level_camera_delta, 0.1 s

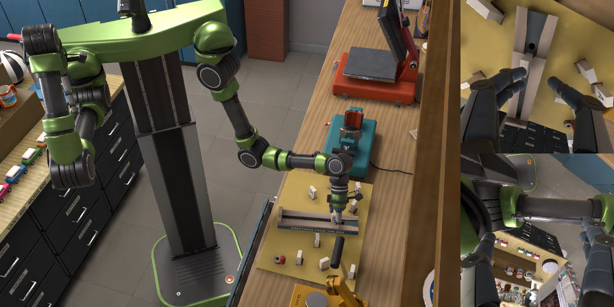R -538 819 1106, 0 100 0, 26 0 -97, 126, tips 0 -75 146, 12 74 147, -12 74 147. L 273 1465 1109, -2 100 10, -3 10 -99, 33, tips 0 25 145, 12 -25 146, -12 -26 146. Base. Camera 2437, -6 70 71, 100 8 0

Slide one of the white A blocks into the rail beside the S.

R500500500500500500500 L479499441495482510510t500506501i500495500m500497500 B500500500
